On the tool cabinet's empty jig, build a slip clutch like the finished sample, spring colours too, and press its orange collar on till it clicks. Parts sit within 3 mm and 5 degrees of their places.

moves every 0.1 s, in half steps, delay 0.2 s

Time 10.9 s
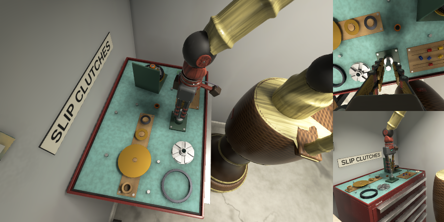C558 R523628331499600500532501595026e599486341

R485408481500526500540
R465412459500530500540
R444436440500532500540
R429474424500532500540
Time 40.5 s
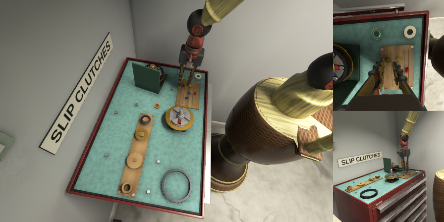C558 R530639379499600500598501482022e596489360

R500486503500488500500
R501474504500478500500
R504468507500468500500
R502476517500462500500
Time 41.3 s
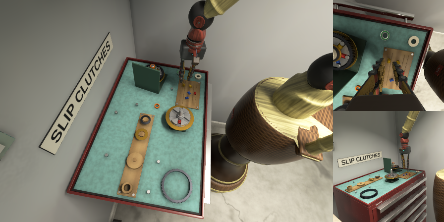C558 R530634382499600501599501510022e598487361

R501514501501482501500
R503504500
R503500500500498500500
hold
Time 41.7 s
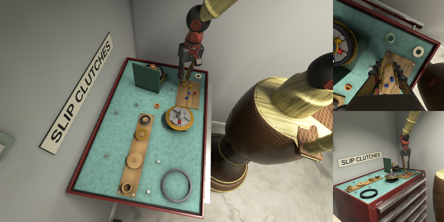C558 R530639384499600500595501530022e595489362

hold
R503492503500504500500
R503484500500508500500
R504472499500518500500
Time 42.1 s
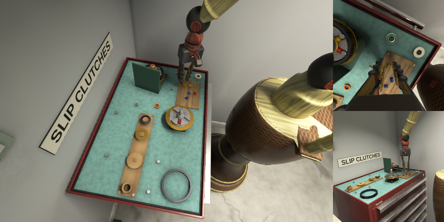C558 R530639384499600500595501531022e595489363

R504468493500526500500
R505476485500528500500
R506492478500530500500
R506512480500530500500
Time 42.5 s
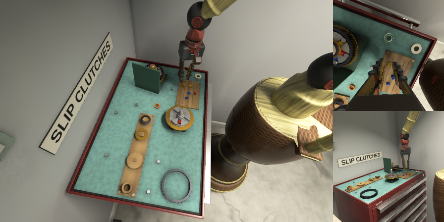C558 R530635384499600500598501520022e598488361

R503524486500528500500
R504524493500520500500
R503514500499514501500
R504504502
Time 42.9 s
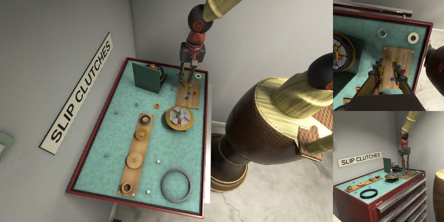C558 R530637380500600501600500499022e597488360

hold
hold
hold
hold
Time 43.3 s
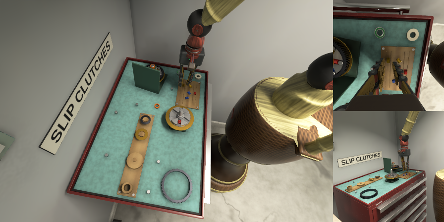C558 R530639379499600500600501493022e596489360

hold
R501500501
R501506501500498500500
R501516501500496500500
R503522503500496500500
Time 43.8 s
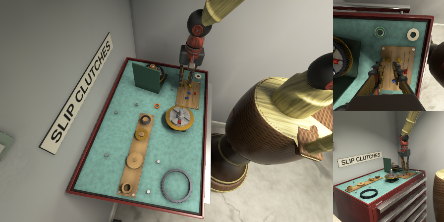C558 R530639379499600500600501493022e596489360

R504520502
R504514502
hold
hold
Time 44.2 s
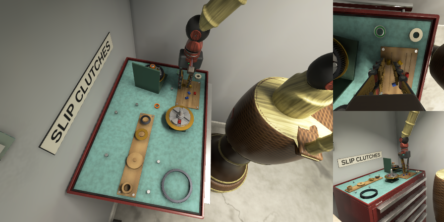C558 R530644379500600500600500495022e593491361

R501496501
R501496501500500500486
hold
hold
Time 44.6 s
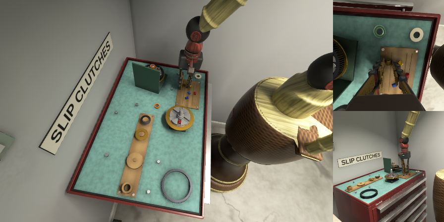C558 R530645379500600500600500495022e592491361

hold
hold
hold
hold
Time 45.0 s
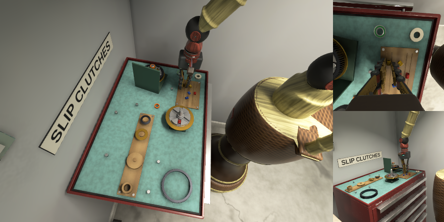C558 R530645379500600500600500495012e592491361

hold
R503490500501496501497
R503478497501492501497
R503458486500484500497
R506440465500476500497
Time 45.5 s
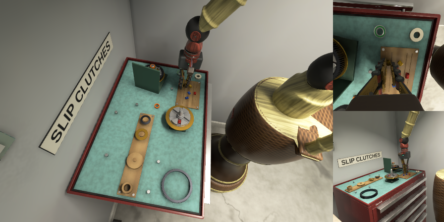C558 R530644379500600500600500496011e592491361

R505432441500468500500
R504436422499462499500
R503444412499460499500
R503448410497460500500
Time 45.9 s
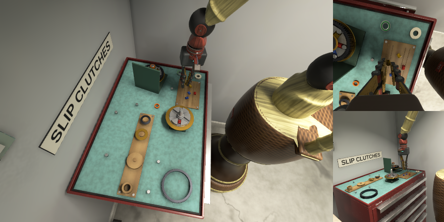C558 R530634373499600501599501512011e600486356

R503448410497460500500
R503446410497460500500
R505450405499462499497
R505456403499462499500
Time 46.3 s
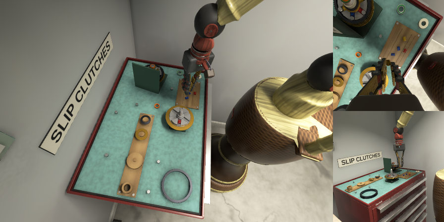C558 R530623354498600501592501539011e608481349

R503478404497460497497
R503508412496462498500
R504542434497466500497
R504572463497472500500
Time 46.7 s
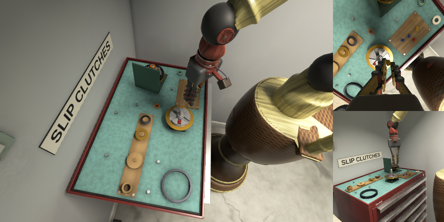C558 R530615334499600501578500563011e613479343

R503576486497480500500
R503560500
R503534503499498501497
R507514502500500500497
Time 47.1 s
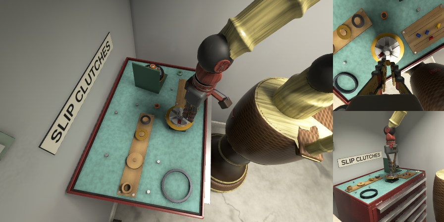C558 R530627324500600500563500577011e604483339

R506500500500500500497
R503496500500500500497
R501496501499500501497
R501498501499500501497
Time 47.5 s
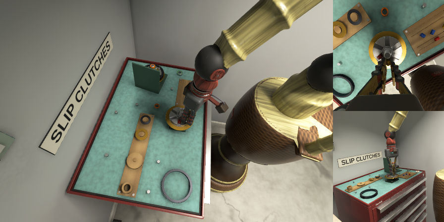C558 R531632325500600500562500578011e601485338

R501498501500500500497
R501500501500500500497
R501504501501500501497
R501506501501502501497
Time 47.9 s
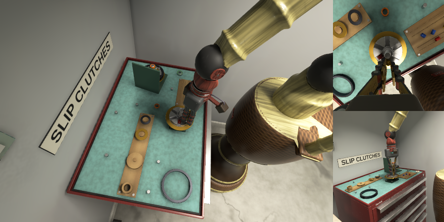C558 R530632325499600499562501578011e601485338

R504504502500500500497
R503498500500500500507
hold
hold
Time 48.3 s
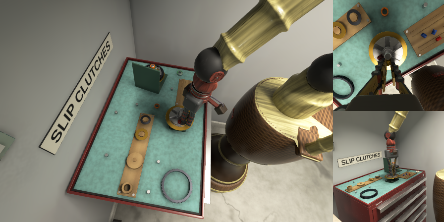C558 R530633324499600500563501578011e600486338

hold
R503498503
hold
R506490503500502500504
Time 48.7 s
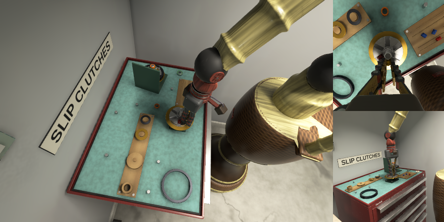C558 R530633324499600500563500578014e600486338

R511476506500504500500
R529468519499506501500
R559470540499510501500
R583480562500514500500
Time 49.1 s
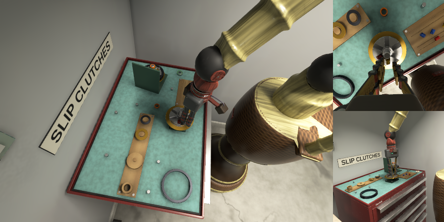C558 R531632325499600500564500577022e602485338

R589494575501516499500
R578506586501518499500
R559512598501520499500
R534514607500520497500
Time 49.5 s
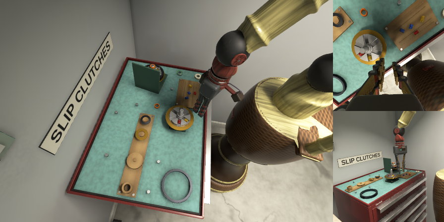C558 R545628336498600500570501571022e616480343

R507514613501520499500
R480514614501520499500
R459512609503520500500
R443514600503518500500
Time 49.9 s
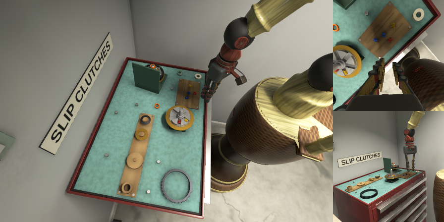C558 R553631357499600499580502561022e619480349

R435518588503514500500
R444524569503512500500
R463528543503510500500
R485522519
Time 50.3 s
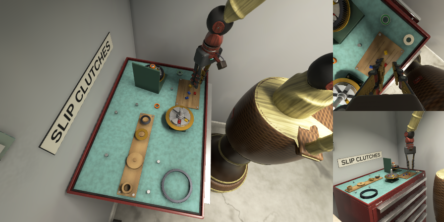C558 R543634377499600499587501550022e607484358

R497510506
hold
hold
hold
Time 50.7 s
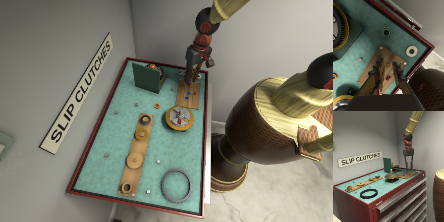C558 R538639383500600500589500546022e600487361

hold
R499498501
R500498500
hold
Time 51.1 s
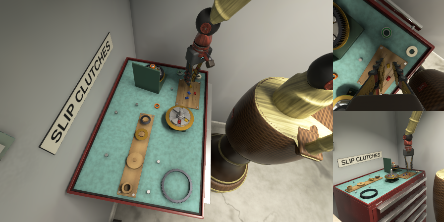C558 R538639383499600500589500546022e600487361

hold
hold
R503500500500498500500
R501504501500496500500
R501512501500494500500
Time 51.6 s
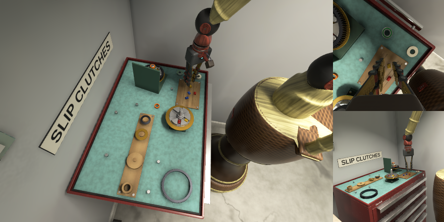C558 R537639383499600500589500546022e600488361

R501520501500492500500
R503522500
R503516500
R504506502
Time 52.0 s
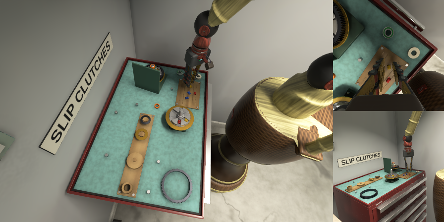C558 R537642383500600500587500550022e598489362

R504500502
hold
R501498501499500501486
hold
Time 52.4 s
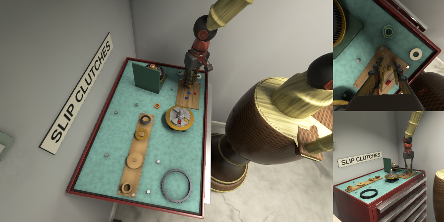C558 R537645383500600500586500550022e596490362

hold
hold
hold
hold
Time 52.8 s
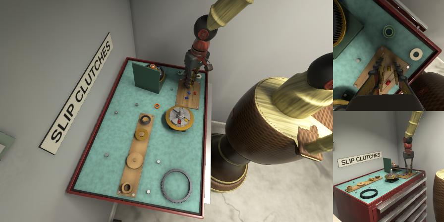C558 R537645383499600500586501551022e596490363

hold
hold
R503494500
R501484499501498501497
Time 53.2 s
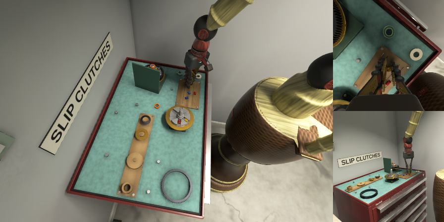C558 R537645383499600500586501550011e596490363

R500470494501496501497
R491456473500490500497
R478448450500486500497
R464456427500482500497
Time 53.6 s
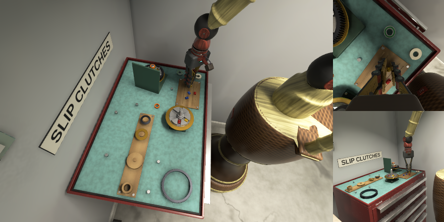C558 R537642382499600501586501552011e598489361

R459468412500482500497
R457476406499480499497
R455476405499480499497
R457476406497480500497
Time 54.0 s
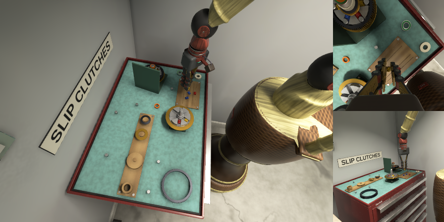C558 R530634368499600501579500561011e600486355

R459478407497482500497
R462484412499482501497
R466494422499484501497
R476510448497488500500
